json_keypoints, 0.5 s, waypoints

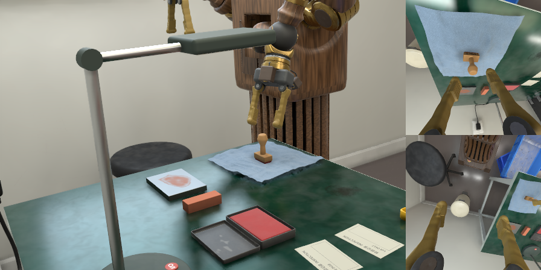R 429 34 1061, 0 0 -100, 0 100 0, 100. L 389 372 860, 41 19 -89, -42 91 0, 52. Camera 1014 1223 1169, -45 -84 -31, -87 49 -7
{"right": {"points": [429.5, 34.3, 1181.2, 429.4, -25.9, 1061.4, 429.4, 94.1, 1061.1]}, "left": {"points": [339.7, 349.5, 967.2, 373.9, 404.6, 860.1, 404.2, 339.3, 860.3]}}

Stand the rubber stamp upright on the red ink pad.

{"right": {"points": [429.5, 34.0, 1181.5, 429.6, -26.2, 1061.6, 429.5, 93.8, 1061.4]}, "left": {"points": [352.9, 355.8, 918.2, 389.1, 407.5, 811.2, 416.0, 349.4, 811.4]}}
